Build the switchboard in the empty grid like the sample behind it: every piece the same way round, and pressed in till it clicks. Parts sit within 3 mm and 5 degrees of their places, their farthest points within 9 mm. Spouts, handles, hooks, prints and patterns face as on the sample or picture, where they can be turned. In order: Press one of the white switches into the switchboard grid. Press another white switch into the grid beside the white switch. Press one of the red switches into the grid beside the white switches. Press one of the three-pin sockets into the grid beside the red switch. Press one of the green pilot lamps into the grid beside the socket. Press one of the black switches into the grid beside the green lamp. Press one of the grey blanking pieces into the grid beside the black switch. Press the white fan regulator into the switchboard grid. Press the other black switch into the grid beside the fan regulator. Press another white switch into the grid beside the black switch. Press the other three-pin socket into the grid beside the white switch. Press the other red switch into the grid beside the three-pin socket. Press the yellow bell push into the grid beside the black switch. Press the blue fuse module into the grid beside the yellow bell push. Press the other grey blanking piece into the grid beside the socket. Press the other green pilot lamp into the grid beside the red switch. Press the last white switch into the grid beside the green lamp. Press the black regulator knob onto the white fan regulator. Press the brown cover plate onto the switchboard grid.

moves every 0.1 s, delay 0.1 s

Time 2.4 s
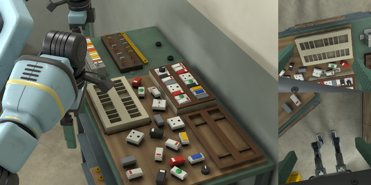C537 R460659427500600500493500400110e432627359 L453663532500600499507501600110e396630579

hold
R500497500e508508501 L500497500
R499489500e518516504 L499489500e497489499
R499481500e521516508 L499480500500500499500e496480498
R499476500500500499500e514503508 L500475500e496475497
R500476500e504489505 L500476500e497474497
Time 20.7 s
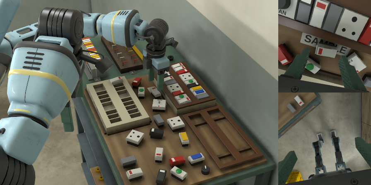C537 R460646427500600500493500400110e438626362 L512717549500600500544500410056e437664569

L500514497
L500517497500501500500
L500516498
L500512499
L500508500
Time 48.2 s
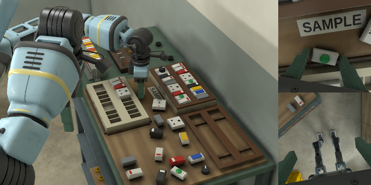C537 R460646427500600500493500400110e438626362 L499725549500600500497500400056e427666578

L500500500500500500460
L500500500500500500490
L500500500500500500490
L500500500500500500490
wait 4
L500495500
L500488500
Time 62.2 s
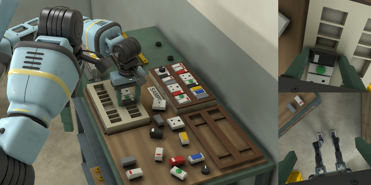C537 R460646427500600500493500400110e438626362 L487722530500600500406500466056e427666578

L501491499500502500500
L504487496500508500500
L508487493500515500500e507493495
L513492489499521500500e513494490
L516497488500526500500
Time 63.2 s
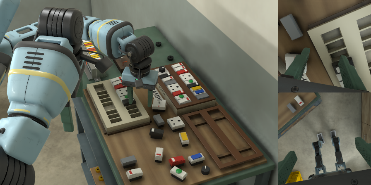C537 R460646427500600500493500400110e438626362 L498717521500600500405500532056e437664569

L516500487500529500500
L516501487500528500500
L516500486500528500500
L516500486500528500500e513496482
L516500487499528499500
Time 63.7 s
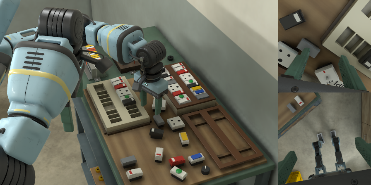C537 R460646427500600500493500400110e438626362 L507717513499600500435499576056e444665560

L514500490499524499500
L511500492500518500500
L507500495500511500500
L503500497500506500500
hold
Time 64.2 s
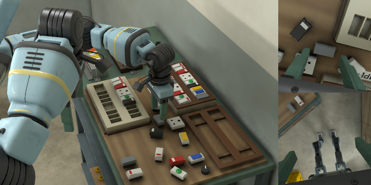C537 R460646427500600500493500400110e438626362 L513717509500600499464500593056e449664553

hold
hold
L501507500
L501514501
L501518501
L501516501500500499500
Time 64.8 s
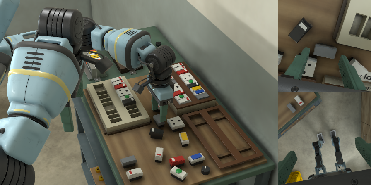C537 R460646427500600500493500400110e438626362 L513720509499600500465500594056e449665552

L500512500
L499507500
L500503500
hold
hold
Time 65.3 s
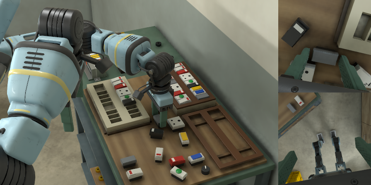C537 R460646427500600500493500400110e438626362 L513725509500600500465501594056e449668553

L500500500500500500460
L500500500500500500460
L500500500500500500460
L500500500500500500490
L500500500500500500490
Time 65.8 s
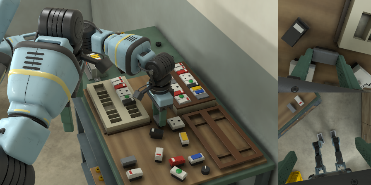C537 R460646427500600500493500400110e438626362 L513725509500600500465501594044e449668552

L500500500500500500490
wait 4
L500494500
L499487500
L498476500500496500500
L496469501500491500500
L493474502500483501500
L489485502500476501500
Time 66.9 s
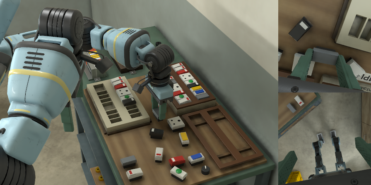C537 R460646427500600500493500400110e438626362 L512716509501600500459501591044e448664553

L487495502500472500500
L487498503501471500500
L487500503500470501500
L487500503500470501500e494497509
L487501503500470500500
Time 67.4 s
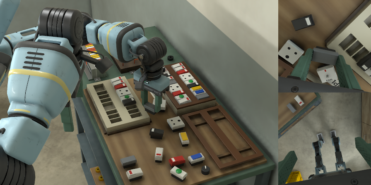C537 R460646427500600500493500400110e438626362 L506712510500600500420500560044e445663558

L487500503500470500500
L486500503500470500500
L486500503500470501500
L487500503500471501500
L488500503500471500500
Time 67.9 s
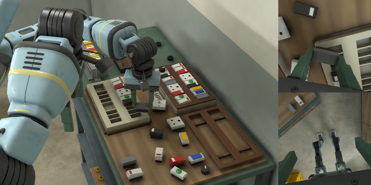C537 R460646427500600500493500400110e438626362 L499712512500600500400500509044e441662564

L489501502500474500500
L491501502500479500500
L494501501500487500500
L497502500500494500500
hold
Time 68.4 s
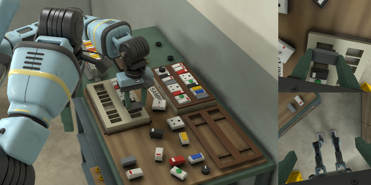C537 R460646427500600500493500400110e438626362 L493713513500600500405500468044e438663568

L500501500500499500500
hold
hold
L501505501
L501511501
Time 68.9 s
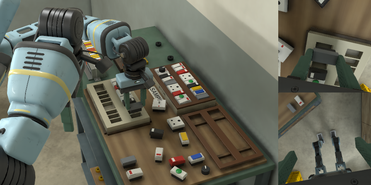C537 R460646427500600500493500400110e438626362 L493713513500600500406500466044e438663568

L501513501
L501510500
L501509500
L500510500
L500512500e500501500
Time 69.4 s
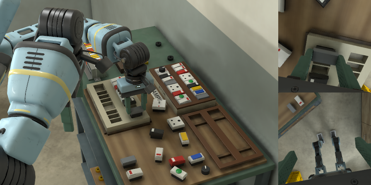C537 R460646427500600500493500400110e438626362 L494718514500600500406500466044e438665568

L500514500
L500513500
L500514500
L500516500
L500518500
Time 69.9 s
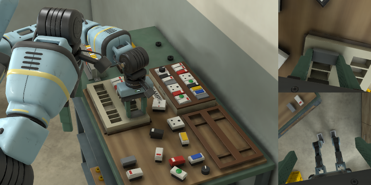C537 R460646427500600500493500400110e438626362 L494722514501600500406501466044e438666568

hold
hold
L500509500
L500501500500500501512
L500500500
hold
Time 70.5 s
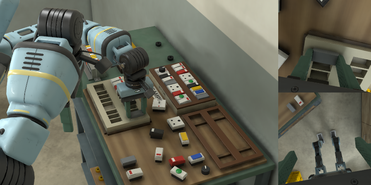C537 R460647427500600500493500400110e438626362 L494722514501600500406501466044e438666568

hold
L500499500
hold
hold
hold
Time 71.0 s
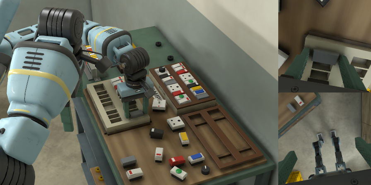C537 R460646427500600500493500400110e438626362 L494722514500600500406500466056e438666568

hold
L500495500
L501490501500498500500
L505487504500492500500
L509488508500485500500
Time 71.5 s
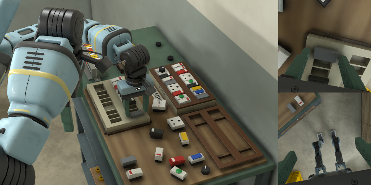C537 R460646427500600500493500400110e438626362 L494719514500600500407500463056e438665568

L514492511500479500500
L516498513500475500500
L517500514500473500500
L517501514500473500500
L518500514500473500500
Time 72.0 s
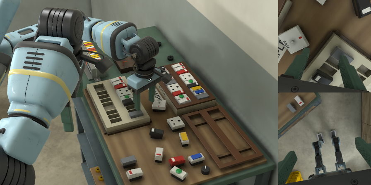C537 R460646427500600500493500400110e438626362 L502717520500600500431500428056e439664566

L517500514500473500500e504496495
L517500514500474500500
L517500514500475500500
L514501512500477500500
L511500510501481500500
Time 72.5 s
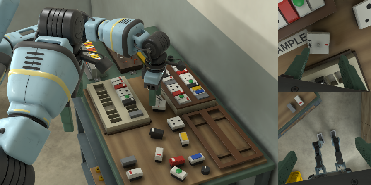C537 R460646427500600500493500400110e438626362 L511717528500600499472499404056e442664563

L507500506501489500500
L504500503500495500500
hold
hold
hold
L500507500
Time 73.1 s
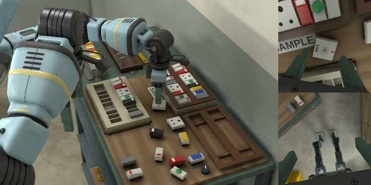C537 R460646427500600500493500400110e438626362 L514717530500600500487500401056e443664561

L501514500
L501517500500501499500
L501516499500501499500
L500513500
L500508500
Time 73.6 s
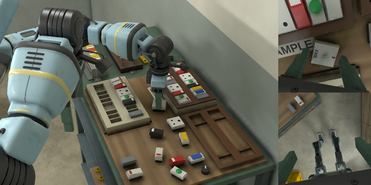C537 R460646427500600500493500400110e438626362 L514723530500600500486500401056e443666561

L500503500
hold
L500500500500500500460
L500500500500500500460
L500500500500500500460
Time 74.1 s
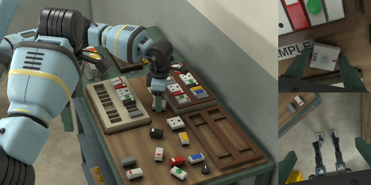C537 R460646427500600500493500400110e438626362 L514725530500600500486500401053e443667561

L500500500500500500490
L500500500500500500490
L500500500500500500490
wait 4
L500495500
L499487500
L496476501500496500500
L492468503500491500500
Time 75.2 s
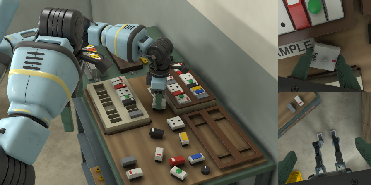C537 R460646427500600500493500400110e438626362 L514723530500600500486500401044e443666561

L485474507500483501500
L477485510500476501500
L473495512500472500500
L472498513500470500500
L471500512500469501500
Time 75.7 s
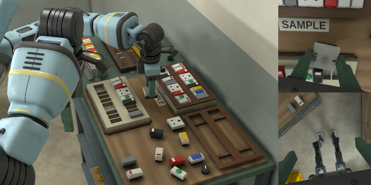C537 R460646427500600500493500400110e438626362 L505712534501600500520500402044e436663570

L471500512500469501500e476497520
L471500512500469501500
L472499512500469500500
L471500512500469501500
L471500513500469501500
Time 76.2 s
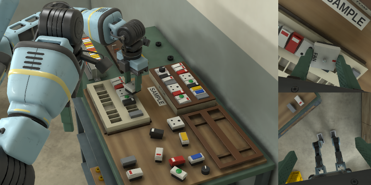C537 R460646427500600500493500400110e438626362 L490712541501600500570500429044e423662580

L471500513500469500500
L472500512500469500500
L472500512500469501500
L471500512500469501500
L472500512500469500500
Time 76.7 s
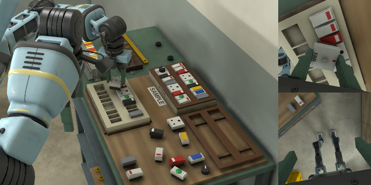C537 R460646427500600500493500400110e438626362 L475712548500600500598500479044e409663588

L473500512500470500500
L476501510500474501500
L480501508500479501500
L488501505500487500500
L495502503500494500500
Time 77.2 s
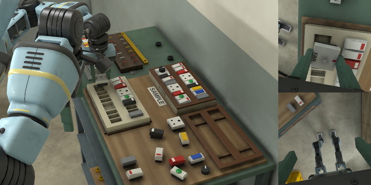C537 R460646427500600500493500400110e438626362 L461712553500600500596500528044e395662593

L498502501
hold
L500500500500500500500
hold
hold
L500506500
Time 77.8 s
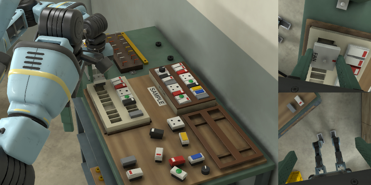C537 R460646427500600500493500400110e438626362 L460713554500600500594500534044e393662593

L500511500
L500512500
L501510500
L500509500
L500510500
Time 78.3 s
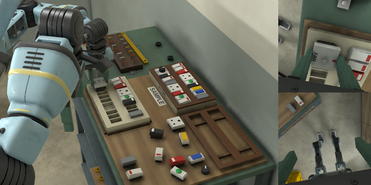C537 R460646427500600500493500400110e438626362 L460718554500600500594500534044e393663593

L500512500
L500513500
L500513500
L500514500
L500515500
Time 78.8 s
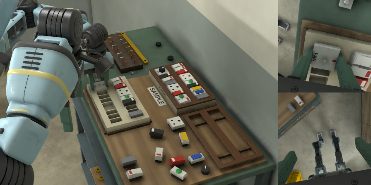C537 R460646427500600500493500400110e438626362 L460722554501600501594499534044e393664593

L500517500
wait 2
L500509500
L500501500499500501512
L500500500
hold
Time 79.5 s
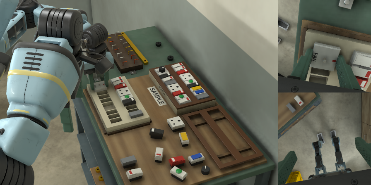C537 R460647427500600500493500400110e438626362 L460722554500600500594500534048e393664593

hold
hold
hold
hold
L501494499
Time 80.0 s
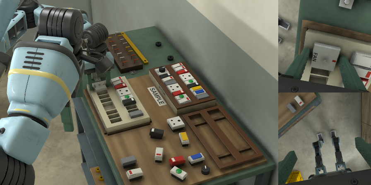C537 R460646427500600500493500400110e438626362 L460722554500600500594500534056e393664593

L503489496
L512487487500503500500
L521489476500507500500
L530493465500509500500e544498487
L535497459500510500500
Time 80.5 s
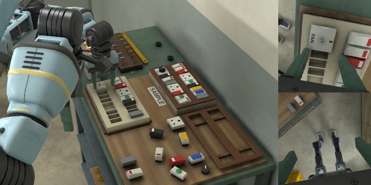C537 R460646427500600500493500400110e438626362 L466717547500600500596500528056e400664592

L537499457500511500500
L537501457500511500500
L537501457500511499500
L537500457500511499500
L537500457500511500500
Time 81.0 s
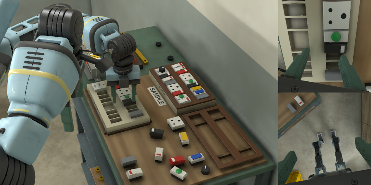C537 R460646427500600500493500400110e438626362 L485717523500600500600500508056e426664578

L537500457500511500500e539497460
L537500457500511499500
L536500458499510499500
L531501463500509499500
L526500470500507499500
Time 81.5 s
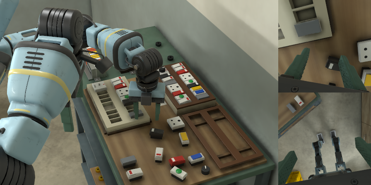C537 R460646427500600500493500400110e438626362 L504717500499600500599501488056e447663556

L517500482500505499500
L508501492
L503500498
L501500499
hold
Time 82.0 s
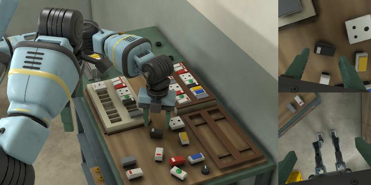C537 R460646427500600500493500400110e438626362 L510717493500600500598500482056e452664545

hold
L500507500
L500514500
L500518500500501500500
L500516500
L499512500
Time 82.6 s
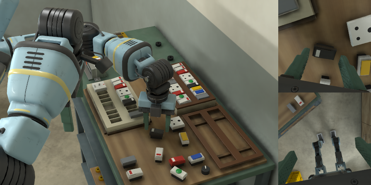C537 R460646427500600500493500400110e438626362 L511721493500600500598500482056e452666545

L500508500
hold
hold
L500500500500500500460
L500500500500500500460
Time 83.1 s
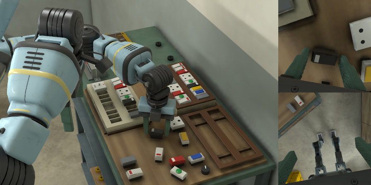C537 R460646427500600500493500400110e438626362 L511725493500600500598500481056e452668545

L500500500500500501460
L500500500500500501490
L500500500500500500490
L500500500500500499490
hold
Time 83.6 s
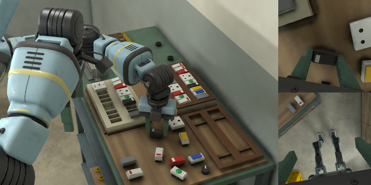C537 R460646427500600500493500400110e438626362 L511725493500600500598500481044e453668544

hold
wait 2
L500495500
L499487501
L498476503500504500500
L496469506500509500500
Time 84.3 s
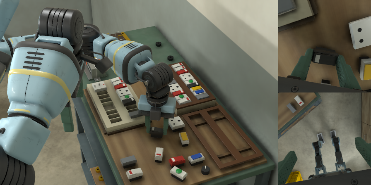C537 R460646427500600500493500400110e438626362 L510723493500600500598500481044e452667545

L492474513500517501500
L488484520500525501500
L485494523500530500500
L484498524500531500500
L484500524500532500500e484498525
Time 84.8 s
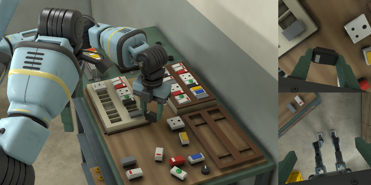C537 R460646427500600500493500400110e438626362 L506712501500600500585500448044e448662553

L484500524500532500500e483497524
L482500523500532500500
L482500523500532500500
L481502523500532501500
L481500523500532501500
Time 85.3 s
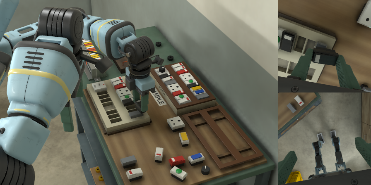C537 R460646427500600500493500400110e438626362 L497712514501600500542500409044e439662566

L480500522500532500500
L479500522500532500500
L478499522500532500500
L478500522500532500500
L477500521500532500500
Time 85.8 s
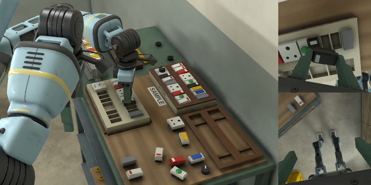C537 R460646427500600500493500400110e438626362 L486712526500600500484500401044e428663577

L476500521500532501500
L476500520500532501500
L476500520500532500500
L475500520500532500500
L475500520500531500500
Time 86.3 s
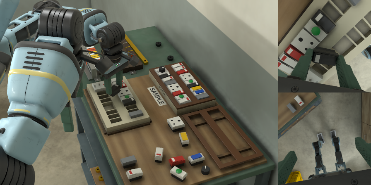C537 R460646427500600500493500400110e438626362 L473712537500600500431500428044e413663586

L478501517500527500500
L483501513500522500500
L490501508500514501500
L495502504500507501500
hold
